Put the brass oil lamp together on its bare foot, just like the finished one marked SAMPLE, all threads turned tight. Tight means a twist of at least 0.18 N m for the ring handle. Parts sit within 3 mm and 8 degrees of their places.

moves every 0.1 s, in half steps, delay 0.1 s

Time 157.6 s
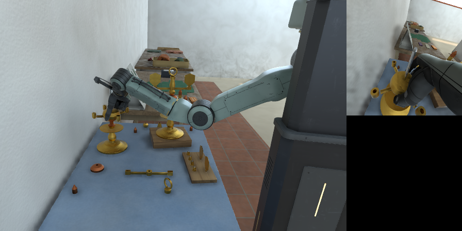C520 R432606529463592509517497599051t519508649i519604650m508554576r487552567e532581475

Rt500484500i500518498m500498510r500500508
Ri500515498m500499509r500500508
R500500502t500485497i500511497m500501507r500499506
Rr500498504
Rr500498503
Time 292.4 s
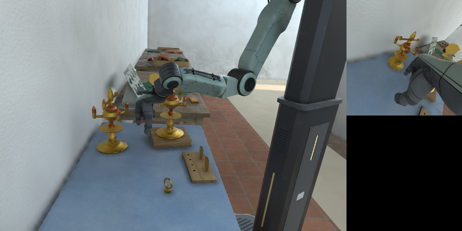C520 R478598471490599497447497585043t520514648i520598650m508553589r486548580e574554497

R500500500 B486499550
B488499542
B491500532
B494500521
R499500504 B497500510
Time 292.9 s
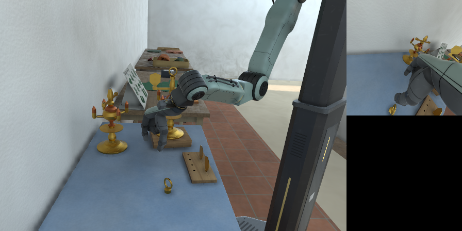C520 R490598443490599495434497575043t520514648i520598650m508553589r486548580e580554486

hold
hold
hold
R500498500
hold
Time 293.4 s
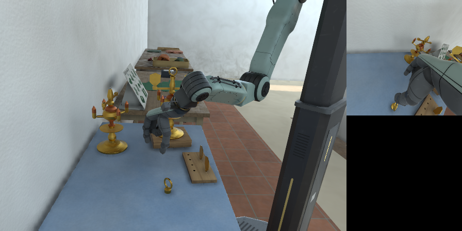C520 R490598442490599495433497574043t520514648i520598650m508553589r486548580e580554485

hold
hold
R507516505
R516534507502498498500
R524554509505496495500
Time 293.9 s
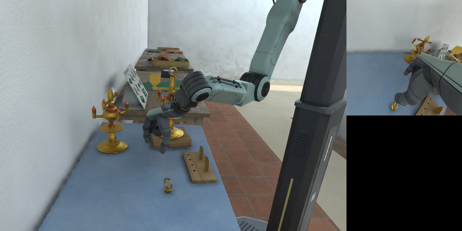C520 R491601443491599495433498574043t520514648i520598650m508553589r486548580e581555487

R531570512505494495500
R536580515505494495500
R536580515505494497500
R531570514505496497500
R525558511504496497500
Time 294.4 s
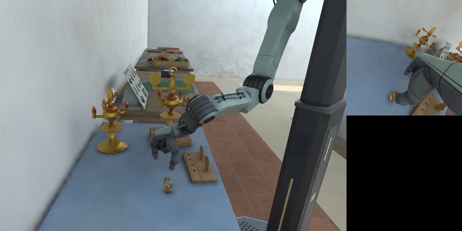C520 R500621447495600500429497571043t520514648i520598650m508553589r486548580e587557491

R518542509504496497500
R514530507
R507516503500500498500
hold
hold
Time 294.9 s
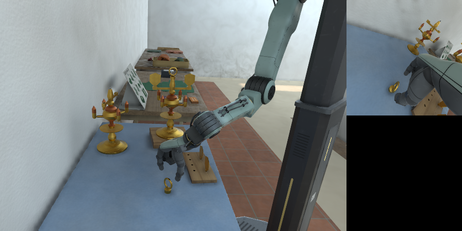C520 R504629448498600502428497569043t520514648i520598650m508553589r486548580e588558491

hold
R500510500500502500500t500504500i500496500
R500522500t500506500i500495500
R497530496500502500500i500495500
R497534496t500504500i500495500
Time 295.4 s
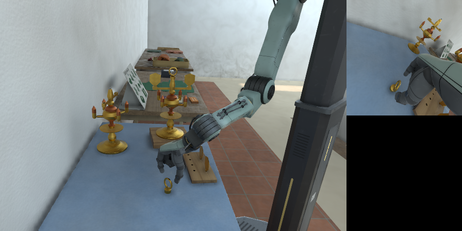C520 R504634448498600502429497570036t520518648i520594650m508553589r486548580e587557490

R497532496t500503500i500495500
R498524498t500503500
R500516500t500503500i500496500
R500512500t500503500i500496500
Rt500503500i500496500
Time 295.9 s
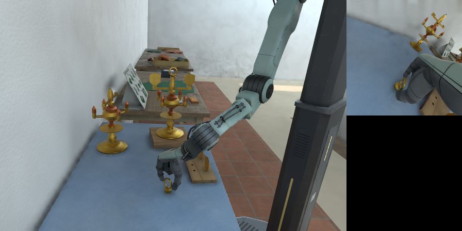C520 R503640448498600502429497570029t519523648i520588650m508553589r486548580e585556488

Rt500503500i500496500
Rt500504500i500496500
Rt501500500i499500500
Rt501506499i501494499m500500499r500500499
Rt501513498i502487497m500500496r500500496
Rt501517497i503483496
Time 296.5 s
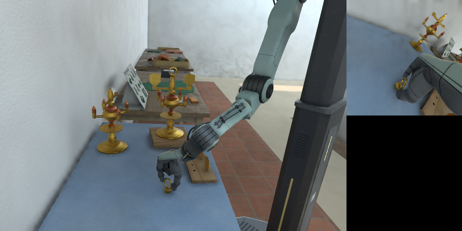C520 R503640448498600502429497570024t520525648i520585650m508553588r486548578e585556488

Ri502484496m500500496r500500496
R500498500t501517496i502483496m500500496r500500497
R498484502m500500496r500500497
R494470509500496500500m500500496r500501497
R475456529502488500500t501517497m500500496r500501497
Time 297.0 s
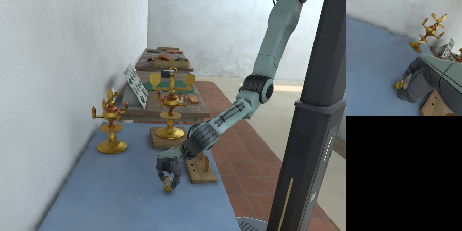C520 R503637448498600502428497569023t520526648i520584649m508553581r486549573e586557489

R455444550502482500500
R443436562500476500500m500500497r500501497
R442436567500474500500
R442436567500474502500m500501498r500501498
R442436565500474502500r500501498
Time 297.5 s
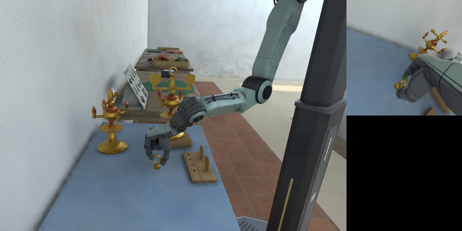C520 R488620465498600502415497552024t520526648i520584649m508553577r486550569e588560501

R442436565500476502500
R442436567500476500500
R442434567500474500500
R442434567500474502500
R442434567500476502500
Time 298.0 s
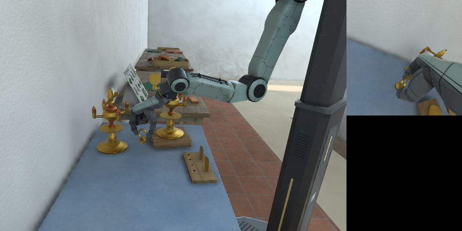C520 R472602483497600501404497529024t520526648i520584649m508554576r486551567e583560507

R444434566500476502500
R444434566500474502500
R442436567500474500500
R440436569500476500500
R442434569500476500500
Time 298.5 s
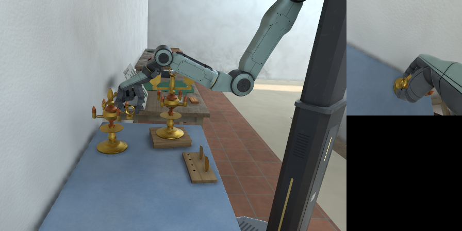C520 R456584501497600500400497506024t520526648i520584649m508554576r486551567e569555513

R442434567500474500500
R442436567500474502500
R442436569500476502500
R444438566500478500500
R450450557500480500500
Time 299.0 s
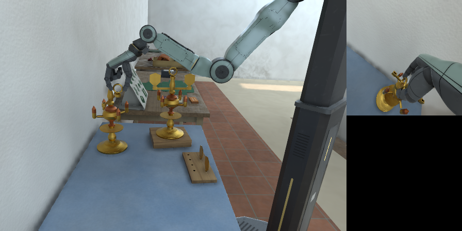C520 R440567520497600500402497482024t520526648i520584649m508554576r486551567e549543524

R457466549500484502500
R465480540500488502500
R473488530500492502500
R485496517
hold
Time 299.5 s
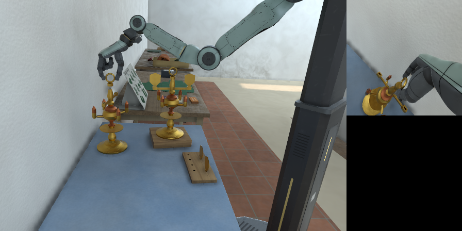C520 R431561530496600499404496471024t520526648i520584649m508554576r486551567e540534530

hold
R502498498500500500500
hold
R500504498500500498500
R500508498501500496500
